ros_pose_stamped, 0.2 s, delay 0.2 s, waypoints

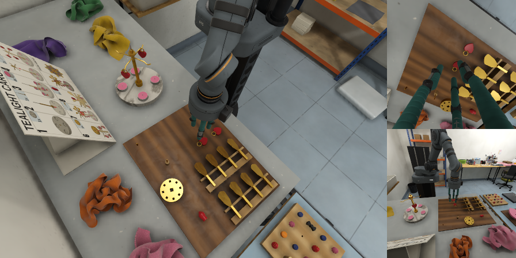R 444 297 83, -1 -1 -100, -94 33 0, 46. Base. Camera 710 487 700, -35 -29 -89, -75 66 8
pose: {position: {x: 0.4442, y: 0.2970, z: 0.0833}, orientation: {x: 0.577, y: -0.817, z: 0.000, w: 0.004}}
gripper: {position: 0.0458}
base: {forward: 0.0000, left: 0.0000, turn_left: 0.000}

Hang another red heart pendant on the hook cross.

pose: {position: {x: 0.4428, y: 0.3196, z: 0.0493}, orientation: {x: 0.692, y: -0.722, z: -0.003, w: 0.001}}
base: {forward: 0.0000, left: 0.0004, turn_left: 0.000}
